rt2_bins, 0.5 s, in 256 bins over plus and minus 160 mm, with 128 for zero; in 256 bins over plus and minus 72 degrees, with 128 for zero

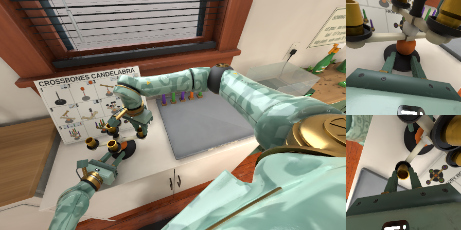R 486 -126 109, 0 1 -100, 89 46 0, 30. L 500 -1 27, 57 -76 -30, -80 -60 0, 41. Base. Head -37 48. Camera 153 -47 551, 54 -40 -74, -60 -80 0

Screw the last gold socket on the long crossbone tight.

0 128 128 128 128 129 68 254 128 128 128 128 128 128 162 128 128 128 128 128
